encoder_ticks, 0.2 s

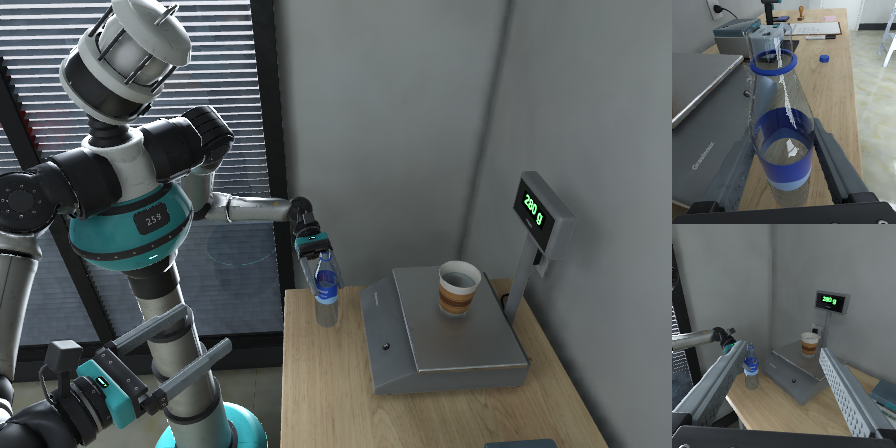R joints 36 38 -7 91 -53 88 -54, 407 -119 428, -5 100 -7, 100 4 -5, 80. L joints -35 3 44 118 -92 67 -76, 265 285 129, 81 -42 -41, -46 -89 1, 54. Torso joints 441. Camera 812 -308 891, -54 61 -58, 75 66 0
2463,2485,1970,3086,1441,3052,1435,80,1647,2080,2548,3393,1003,2813,1187,54,441

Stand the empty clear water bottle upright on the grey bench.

2464,2485,1970,3085,1440,3052,1435,80,1650,2079,2543,3381,1001,2810,1177,49,442
